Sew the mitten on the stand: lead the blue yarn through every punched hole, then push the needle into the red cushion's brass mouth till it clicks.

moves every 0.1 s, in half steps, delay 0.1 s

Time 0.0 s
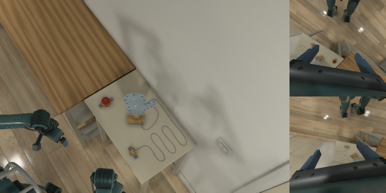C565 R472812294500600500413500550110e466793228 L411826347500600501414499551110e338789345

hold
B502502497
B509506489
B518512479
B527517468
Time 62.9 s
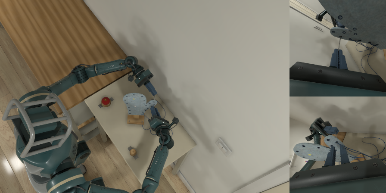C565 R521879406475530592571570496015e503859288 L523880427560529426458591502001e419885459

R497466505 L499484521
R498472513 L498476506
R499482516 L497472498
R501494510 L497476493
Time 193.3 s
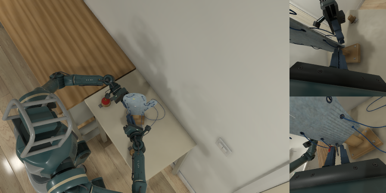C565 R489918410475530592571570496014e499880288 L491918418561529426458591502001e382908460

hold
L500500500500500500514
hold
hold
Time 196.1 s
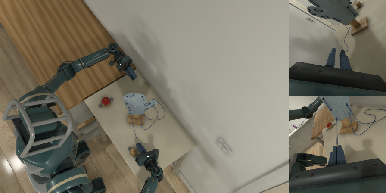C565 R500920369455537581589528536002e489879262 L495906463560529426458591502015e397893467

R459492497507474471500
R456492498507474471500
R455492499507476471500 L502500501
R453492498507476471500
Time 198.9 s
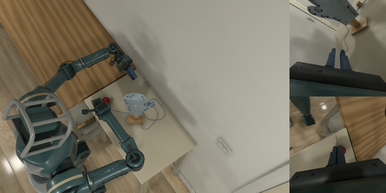C565 R442908419473587540459452577002e496857334 L495906463560529426458591502015e397893466

R515500539503476471500
R516502537504476469500
R516502534504476469500
R517500533502476468500
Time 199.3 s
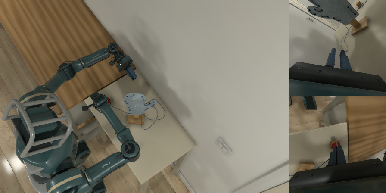C565 R445908429488592538434464566002e490852344 L495906463560529426458591502015e397893466

R518500531501478469500
R517500528501478469500
R519500526501478469500
R517500525501478469500
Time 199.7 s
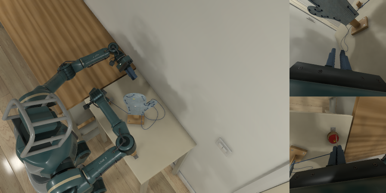C565 R449908435502593538417480553002e485848351 L495906463560529426458591502015e397893467

R515498522500480471500
R512500518501484477500
R507498514501488484500
R505498510500490488500
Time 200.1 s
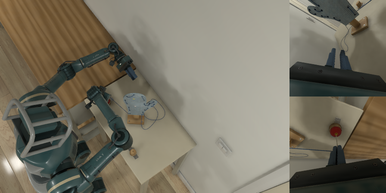C565 R453908439515591539409497542002e481845354 L495906463560529426458591502015e397893466

hold
hold
hold
R492504505
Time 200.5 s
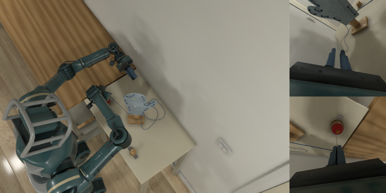C565 R453908440517590539408501539002e480844355 L495906463560529426458591502015e397893467

R490508508
R490512508
R495514504
R496516502
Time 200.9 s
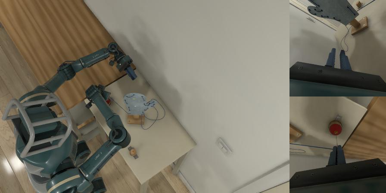C565 R452910441517590539408500539002e479846356 L495906463560529426458591502015e397893467

R497518501
R499518502
R499518502
R500520500
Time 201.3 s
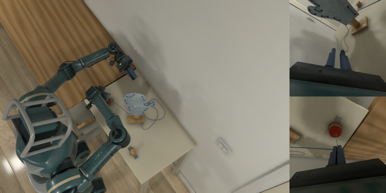C565 R452913441517590539408500539002e479847356 L495906463560529426458591502015e397893466

R500522500
R500522500
R499520502
R499516502503500499500
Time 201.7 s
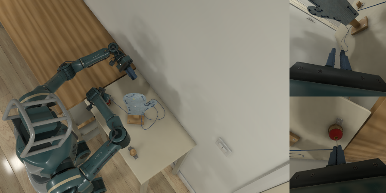C565 R452918441517590539408501539002e479850357 L495906463560529426458591502015e397893466

R499514502
R499512502
R499512502
hold
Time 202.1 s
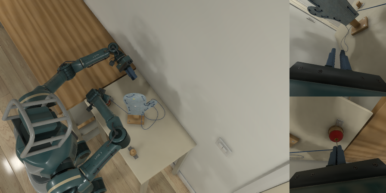C565 R452919441518590540408501539002e479850357 L495905463560529426458591502015e397893466

hold
hold
R498508503
R498504503499500502522
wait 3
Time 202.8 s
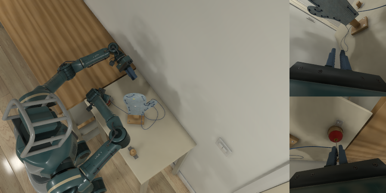C565 R451920441517590539408500539012e479851357 L495906463560529426458591502015e397893467

hold
hold
R500498500
R501490498
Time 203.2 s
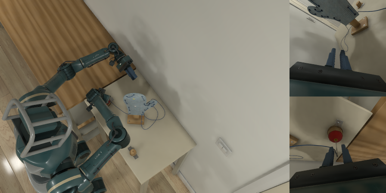C565 R451920441517590540408500539024e479851357 L495905463560529426458591502015e397893467

R501482496
R498472492
R495462490
R494450484
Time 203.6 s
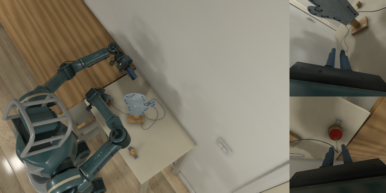C565 R451914440517590540408500539024e480847356 L495906463560529426458591502015e397893467

R491444477
R487442472
R488446468
R488452468
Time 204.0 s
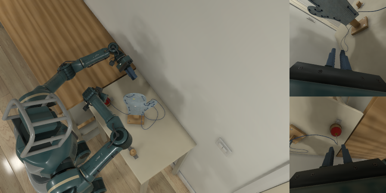C565 R449902434517590540408500539024e482840352 L495906463560529426458591502015e397893467

R488458471
R489468476
R492480480
R497490491
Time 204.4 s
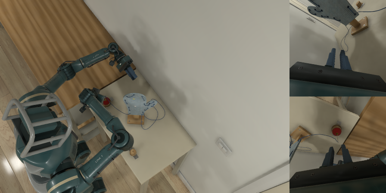C565 R446895429517590540408500539024e483835349 L495906463560529426458591502015e397893467

R499496497
R500500500
hold
hold
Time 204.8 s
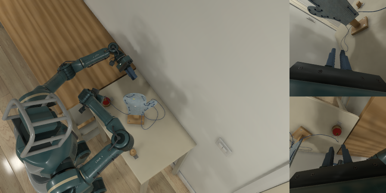C565 R446895428517590540408500539024e483835349 L495906463560529426458591502015e397893467

hold
hold
hold
hold
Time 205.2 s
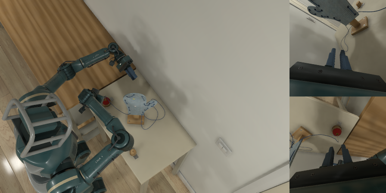C565 R446895428517590540408500539024e483835349 L495906463560529426458591502015e397893467

hold
hold
hold
hold
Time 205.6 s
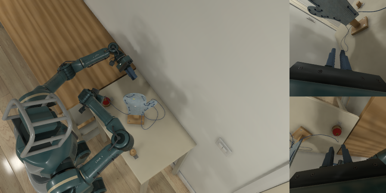C565 R446895428517590540408500539024e483835349 L495906463560529426458591502015e397893466

done
